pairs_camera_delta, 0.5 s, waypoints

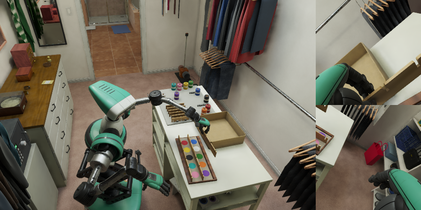R -12 420 1121, 0 80 60, 100 1 -2, 96, tips 15 -12 123, 21 106 124, 4 106 125, -13 107 122, -28 104 102. L 329 198 1610, 4 79 61, -98 14 -11, 0, tips 15 -39 125, 23 -55 125, 7 -53 126, -11 -43 56, -22 -42 51. Base. Camera 1293, 0 -80 -60

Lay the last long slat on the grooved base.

R: position x=+0 y=+0 z=+0 | L: position x=+7 y=+107 z=-21 rotation rx=-0.1 ry=+1.0 rz=+0.4 grip=-1 thumb thumb_x=+0 thumb_y=-15 thumb_z=-5 index index_x=-1 index_y=+6 index_z=-3 middle middle_x=-1 middle_y=+9 middle_z=-5 ring ring_x=+0 ring_y=+0 ring_z=+0 little little_x=+1 little_y=+1 little_z=+0 | base forward=+0 left=+0 turn_left=+0.0
